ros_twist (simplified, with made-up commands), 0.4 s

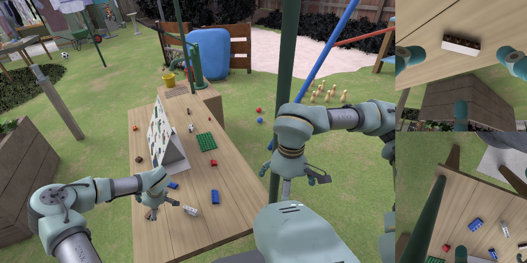R 349 -158 268, 0 0 -100, 0 100 0, 142, tips 0 -82 147, 71 41 147, -71 41 147. L 534 298 85, 27 35 -90, -96 -1 -29, 86, tips 0 51 147, 44 -25 147, -44 -26 147. Base. Camera 0 70 802, 80 -3 -60, -15 -97 -16

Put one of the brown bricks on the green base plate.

right_twist: {linear: {x: 0.000, y: 0.000, z: 0.000}, angular: {x: 0.00, y: 0.00, z: 0.00}}
right_gripper: {position: 0.142}
right_thumb: {thumb_x: 0.000, thumb_y: 0.000, thumb_z: 0.000}
right_index: {index_x: 0.000, index_y: 0.000, index_z: 0.000}
right_middle: {middle_x: 0.000, middle_y: 0.000, middle_z: 0.000}
left_twist: {linear: {x: 0.006, y: 0.008, z: -0.028}, angular: {x: 0.05, y: 0.04, z: -0.13}}
left_gripper: {position: 0.087}
left_thumb: {thumb_x: 0.000, thumb_y: 0.000, thumb_z: 0.000}
left_index: {index_x: 0.000, index_y: 0.000, index_z: 0.000}
left_middle: {middle_x: 0.000, middle_y: 0.000, middle_z: 0.000}
cmd_vel: {linear: {x: 0.000, y: 0.000}, angular: {z: 0.000}}
